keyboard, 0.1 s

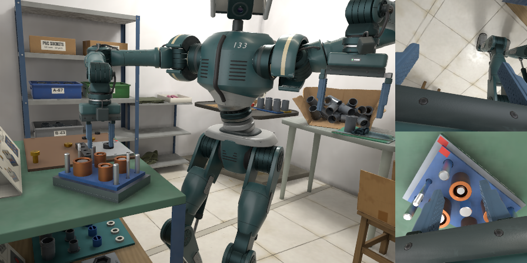R -280 253 870, 0 100 0, 88 1 47, 50. L 344 82 664, 0 100 0, -83 0 55, 110. Base. Camera 361, 1 22 97, 100 -5 0

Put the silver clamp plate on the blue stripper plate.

R> a4 r6 w21 z3
